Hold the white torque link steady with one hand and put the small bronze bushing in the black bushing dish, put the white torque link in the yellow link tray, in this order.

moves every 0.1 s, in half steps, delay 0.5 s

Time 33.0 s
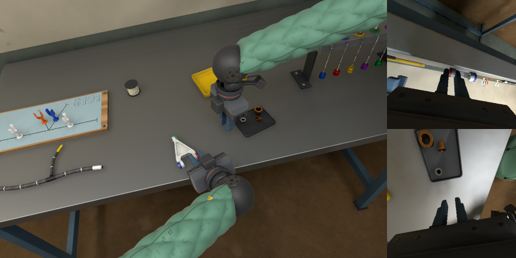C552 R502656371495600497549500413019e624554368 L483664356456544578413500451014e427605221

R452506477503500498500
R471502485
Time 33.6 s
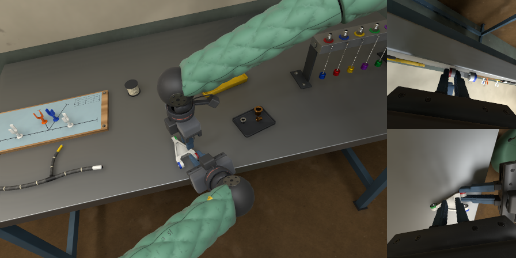C552 R476658360500600500549500413016e593550364 L483664356456544578413500451014e427605221

hold
R500496497
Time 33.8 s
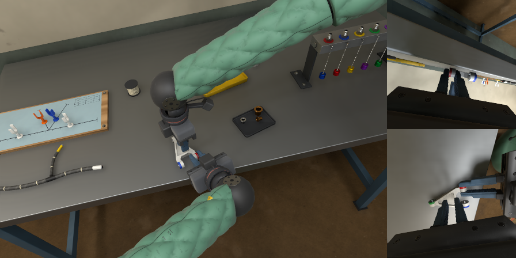C552 R475658359500600500549500413016e591550363 L483664356456544578413500451014e427605221

hold
hold
hold
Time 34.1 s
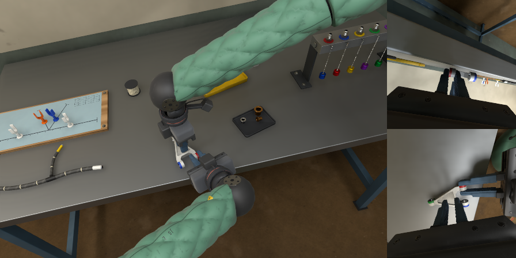C552 R474658359500600500549500413016e591550363 L483664355456544578413500451014e427605221

L500496497500500500518
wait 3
L502496496
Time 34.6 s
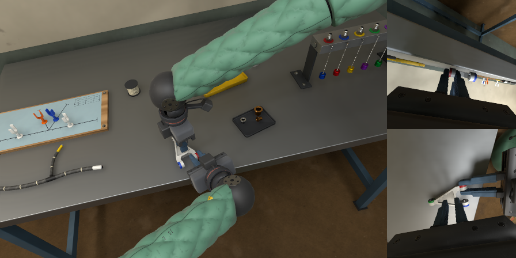C552 R474658359500600500549500413016e591550363 L483664356456544578413500451014e427605221

R502498493 L506488488
R506500491 L510476477e496494495
R506504488 L518460461e494482489
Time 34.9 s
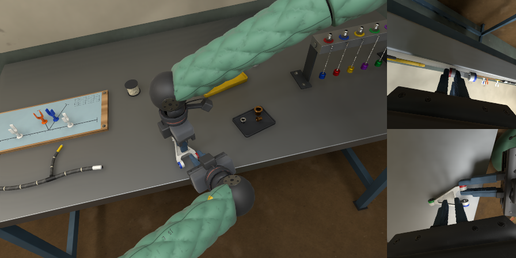C552 R474658359500600500549500413016e591550363 L483664356456544578413500451031e427605221

R506508485 L526450445e488474481
R504512489e482522506 L530448427e485474474
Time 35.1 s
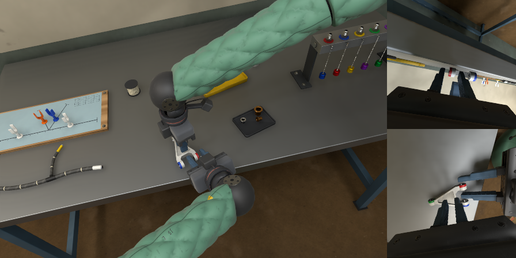C552 R474658359500600500549500413016e591550363 L483664356456544578413500451032e427605221

R501514494e484528505 L534446416e484474469
R500520497e484534505 L531458418e484482469
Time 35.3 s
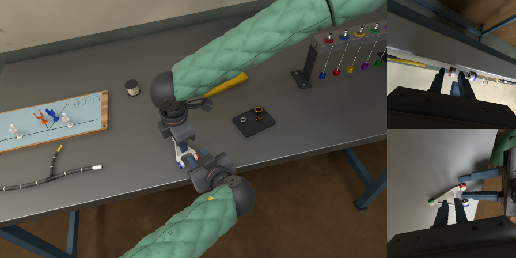C552 R475659358500600500549500413016e591550363 L484663354456544578413500451032e427604220

R499506498 L525456431e487478473
R500506497 L519468450e492488483
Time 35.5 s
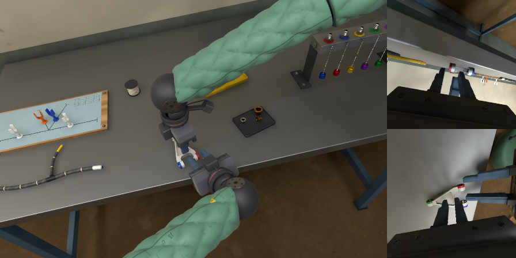C552 R475660357500600500549500413016e591550363 L486659350456544578413500451032e426601218

R500506497 L513480467e494496489
L507490482
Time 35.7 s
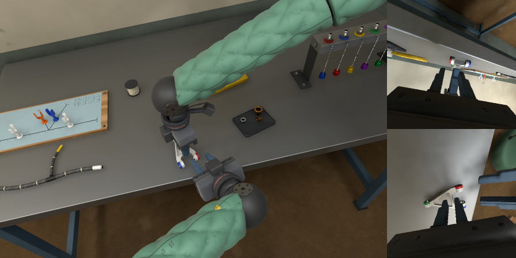C552 R476661356500600500549500413016e590551364 L489653342456544579413500451032e424597214

hold
hold
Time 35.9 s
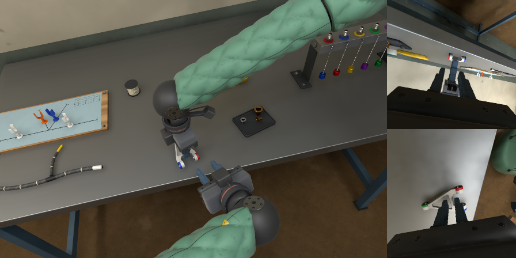C552 R475663356500600500549500413016e590552364 L492650335456544579413500451032e423596213

R502496496500502500484
hold
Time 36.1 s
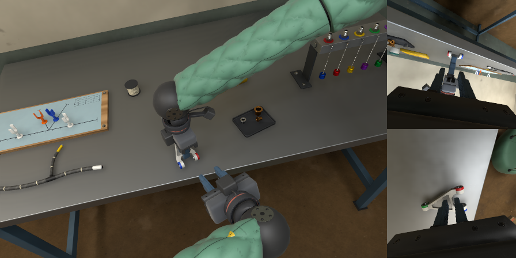C552 R475664356500600500549500413016e590552364 L494646329456544579413500451032e422593210

R502496499500500500500
L500496497
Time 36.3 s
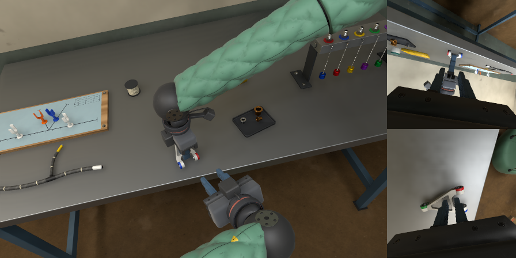C552 R475665357500600500549500413016e589553364 L495646328456544578413500451032e422593210

R500496497
hold
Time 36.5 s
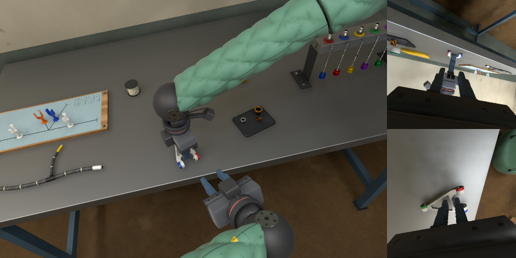C552 R475665356500600500549500413016e589552364 L495646328456544578413500451032e422593210

hold
hold
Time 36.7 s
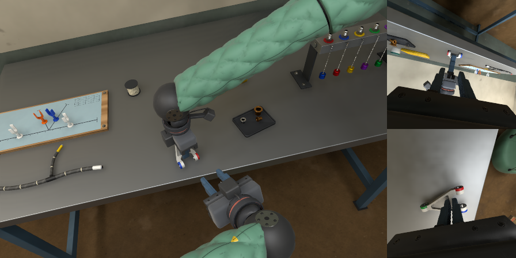C552 R475664356500600500548500412004e590552364 L495646328456544578413500451032e422593210

R500482497
R503464500
R508444514500494500500
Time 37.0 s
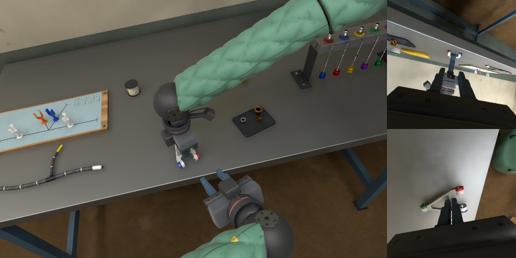C552 R475664356500600500548500413004e590552364 L495646328456544578413500451032e422593210

R517438535500486500500
R528456567500478500500
R539482591502470499500
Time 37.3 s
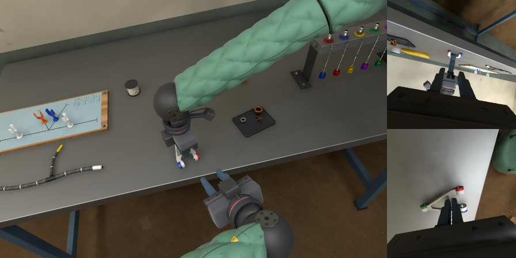C552 R475664356500600500548500413004e590552364 L495646328456544578413500451032e422593210

R546496603502466499500
R543498603500466500500
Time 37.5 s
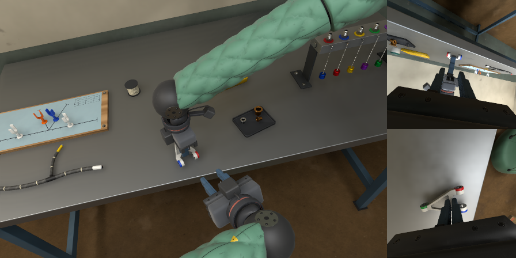C552 R476660357500600500549500413004e592550364 L495646328456544578413500451032e422593210

R543496603500466500500
R545494602503464500500
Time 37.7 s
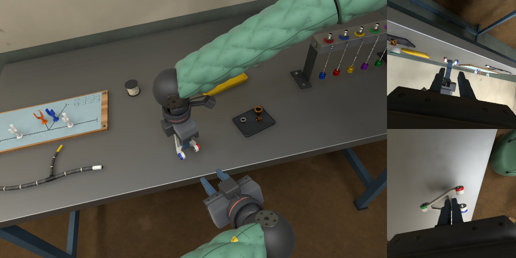C552 R478654362500600500554500416004e597550365 L495645328456544578413500451032e422593210

R545494602503464500500
R545496602503466500500e510528510
